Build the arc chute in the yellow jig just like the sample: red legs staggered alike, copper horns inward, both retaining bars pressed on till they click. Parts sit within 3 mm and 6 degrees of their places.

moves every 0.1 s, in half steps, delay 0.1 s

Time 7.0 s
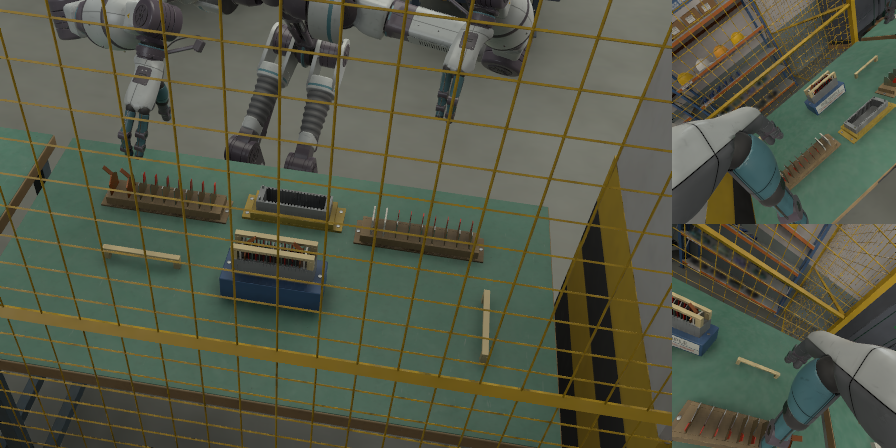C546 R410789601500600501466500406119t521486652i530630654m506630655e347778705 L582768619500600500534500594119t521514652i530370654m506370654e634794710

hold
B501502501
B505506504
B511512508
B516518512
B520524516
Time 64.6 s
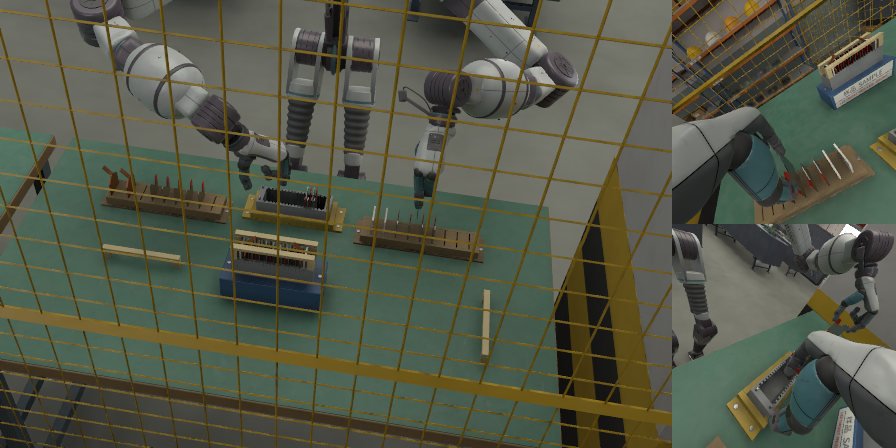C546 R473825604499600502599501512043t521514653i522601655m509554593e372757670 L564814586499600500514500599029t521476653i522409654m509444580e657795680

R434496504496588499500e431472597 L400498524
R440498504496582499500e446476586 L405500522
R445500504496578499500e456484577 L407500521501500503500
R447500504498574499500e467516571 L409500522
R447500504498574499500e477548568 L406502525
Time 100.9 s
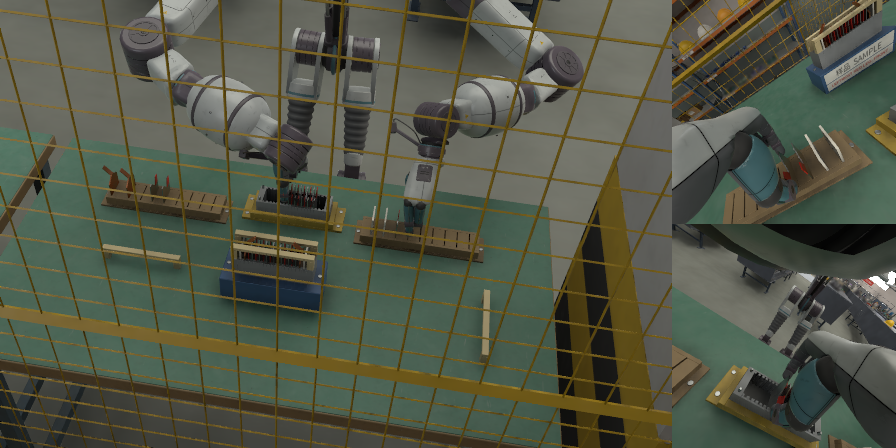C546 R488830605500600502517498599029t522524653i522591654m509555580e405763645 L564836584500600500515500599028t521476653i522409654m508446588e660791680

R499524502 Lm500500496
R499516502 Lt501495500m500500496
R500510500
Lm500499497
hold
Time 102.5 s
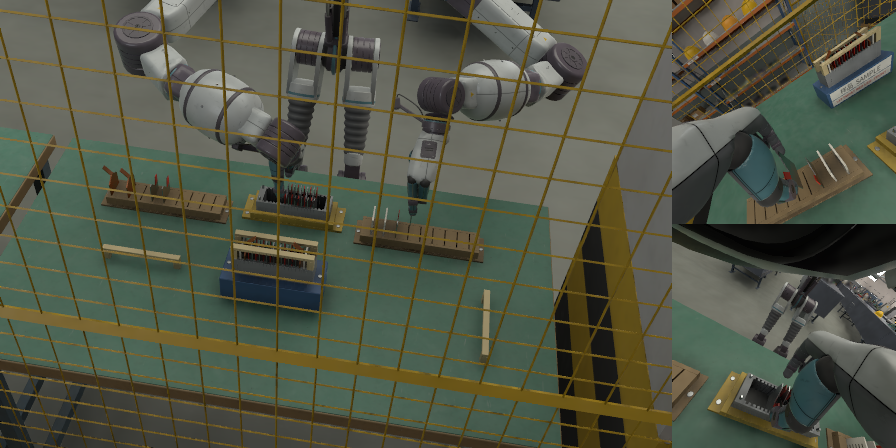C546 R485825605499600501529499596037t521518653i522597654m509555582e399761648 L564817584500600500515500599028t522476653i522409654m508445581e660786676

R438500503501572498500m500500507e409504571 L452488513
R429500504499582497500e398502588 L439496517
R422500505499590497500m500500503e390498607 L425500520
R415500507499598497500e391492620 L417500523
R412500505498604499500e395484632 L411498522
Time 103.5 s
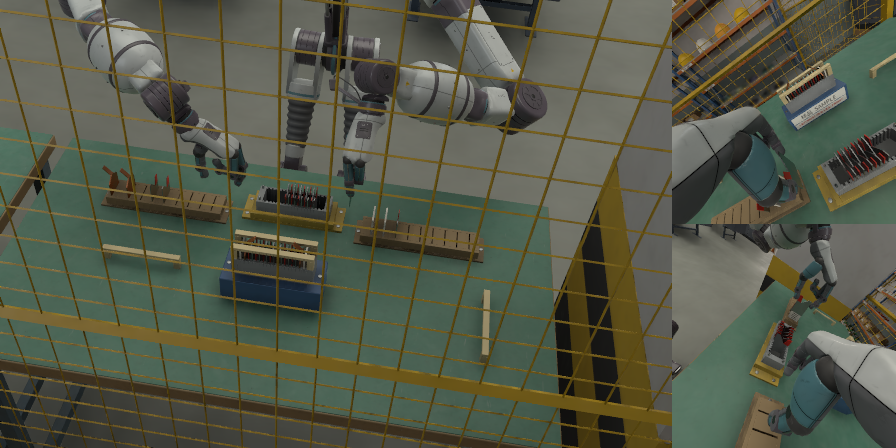C546 R446825607500600501594501465043t521515653i522601654m509554592e353755701 L525813594500600500515500599029t522476653i522409654m508444580e631802655

R438500505497576501500 L428500518e433518469
R438498503497576501500e481504568 L428500518
R438500505497576501500e487526564 L427502520
R436502504497576501500 L425500520
R436500502497574501500 L426498518
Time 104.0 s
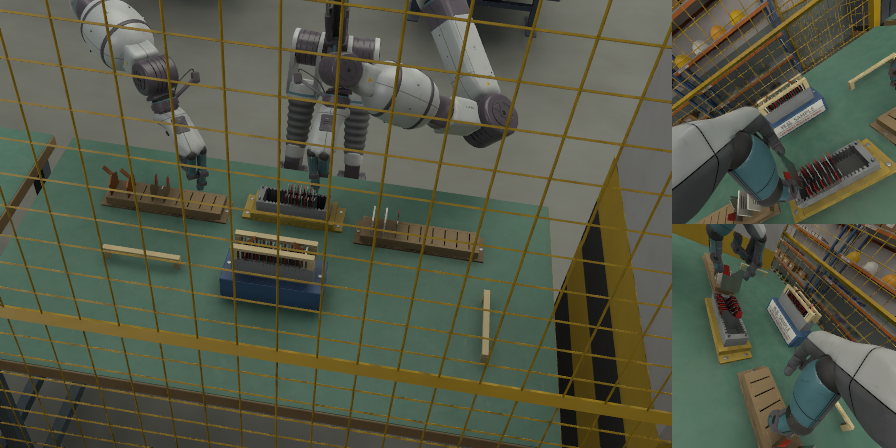C546 R428825608500600501547501411043t521515653i522601654m509554592e346754720 L505814599500600500514500599029t522476653i522408654m508444580e612807646

R442498500497568501500 L433500516
R452500502499558502500 L445500514
R464508503499544504500 L459504511
R478518502499530504500 L474508507
R487530499499516502500 L486518503499500502500
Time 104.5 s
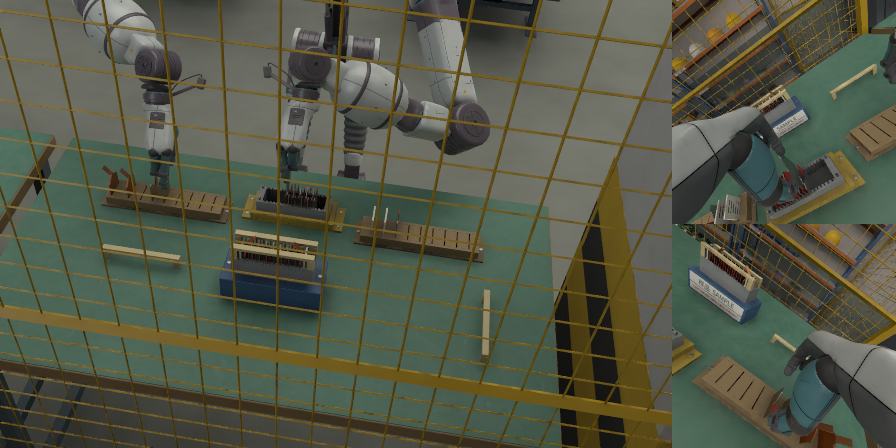C546 R414826609501600500491500400043t521515653i522601654m509554592e345755726 L488814603500600500514500599029t522476653i522408654m508444580e595810642

R494540498 L495530502e508508507
R498542499 L500534500
R502534501 L501528498
R500520500 L500516500
L501508503
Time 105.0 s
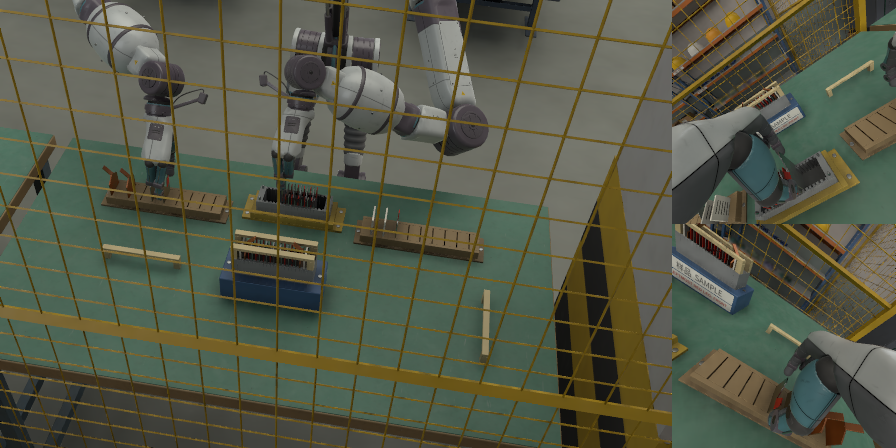C546 R413835609500600500484500401043t521515653i522601654m509554592e346758725 L486821604499600500514500599029t522476653i522408654m508444580e596812644

hold
Lt499494500i501506500
hold
Rt500504500i499496500 L500502500
Rt500508500i500493500 L500504500
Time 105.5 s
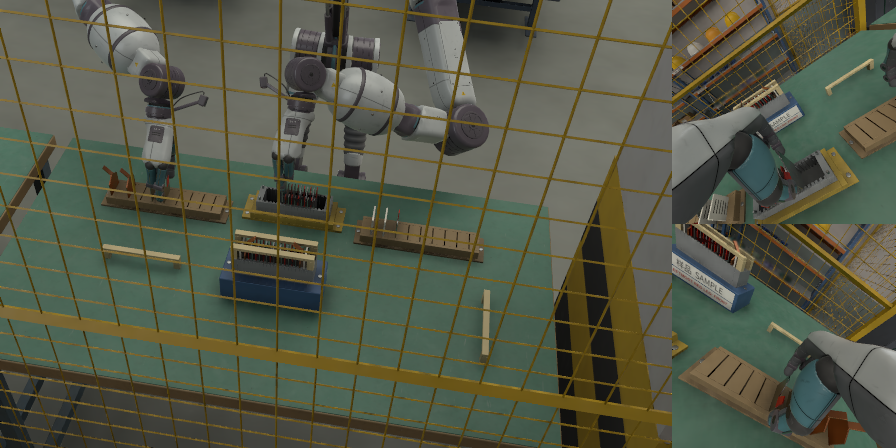C546 R413836609500600500484500401043t521515653i522601654m509554592e346759725 L487822604499600500514500599029t521476653i522408655m508444580e596813644

Rt500511500i500490500 L500506500
Rt500506500i501494500 L500508500
Ri500497500m500500499 L500510500
Rt500504500i500495500m500499496 L500512500
L500514500t501494499
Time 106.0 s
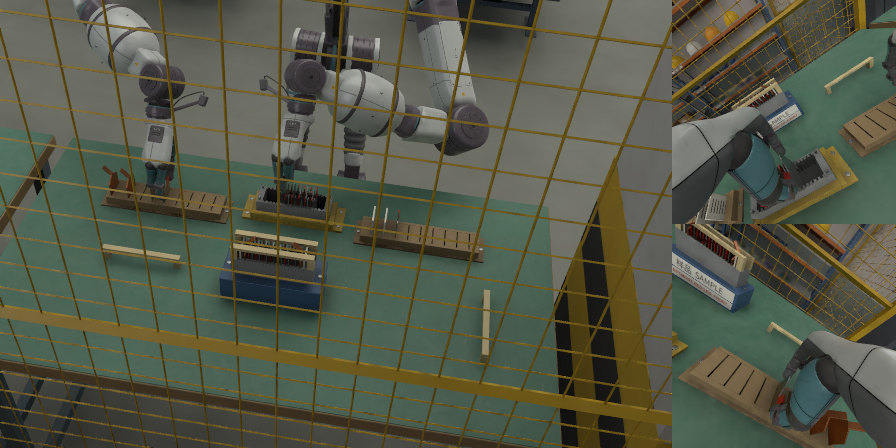C546 R413836609500600500484500401030t521523653i522592655m509554592e346759725 L487824604499600500514500599029t520476654i522408655m508444580e597813645

Rt501506499i501494499m500500496 L500520500
Rt501507499i501493499m500500496 L500524500
Rm500500496 L500530500
Rm500500496 L501530498
Rm500500496 L501526498
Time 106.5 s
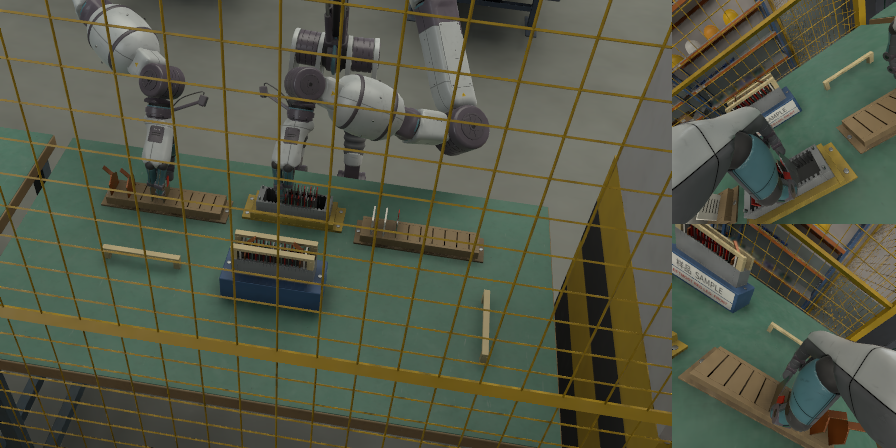C546 R413836609500600500484500401028t522524653i522591655m509554586e346759725 L486830604499600500514500599029t521476653i522408655m508444580e598816648

L500518500
Rm500501497 L499514502e506498502
hold
L500504500
L500504500
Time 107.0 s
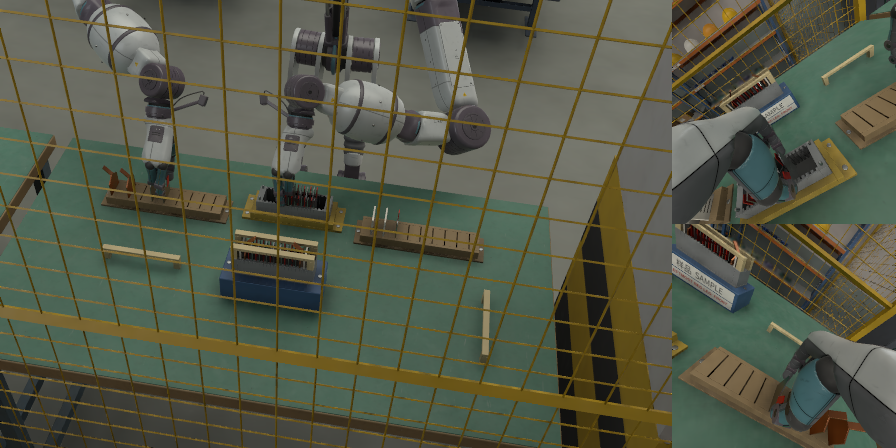C546 R413836609500600500484500401029t522524653i522591655m509555581e346759725 L487834604499600500514501599029t521476653i522408655m508444580e599816649

R500500500
hold
R500496500 Lt500497500i500503500
R500486500 Lt500499500i500501500
R500472500 L500494500t500501500i500499500
R500458500e498482499 L500482500
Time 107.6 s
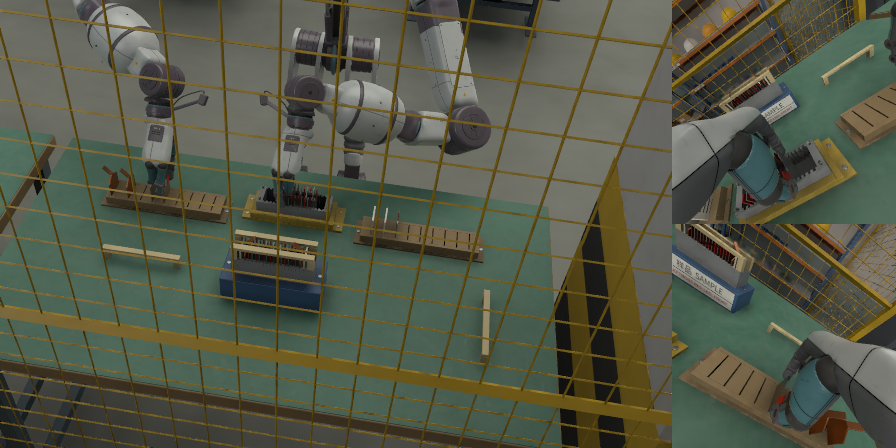C546 R413835609500600500484500401029t522524653i522591655m509555580e346758725 L487835604499600500514500599029t521476653i522408655m508444580e599816649

R502448501e496476499 L500468500t500501500i500499500
R500440500 L503456499t500501500i500499500
R500442500502500501500 L507462499t500505500i500495500m500500501
R503444499502498501500 L515476495t501508500i500492500m500501506
R511456500500490500500 L526492493m500500507
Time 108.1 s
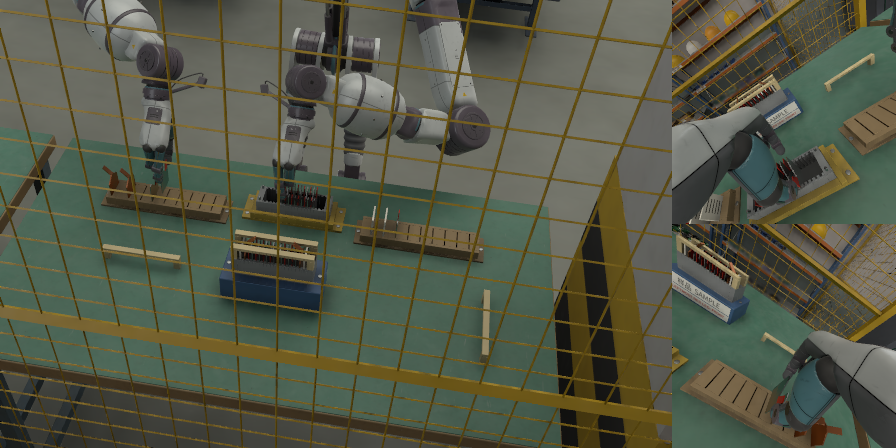C546 R412821609500600500484500401029t522524653i522591655m509555580e345753726 L487826604499600500514501599033t521478653i522405655m508444580e598814646

R520468499500476500500 L536498491m500500507
R531480497500462500500 L544500487t500502500m500500507e544488509
R540492497500448500500 L551500486m500501506e551484512
R551500497501434498500 L558500485e556484516
R560502496501426498500 L562502484
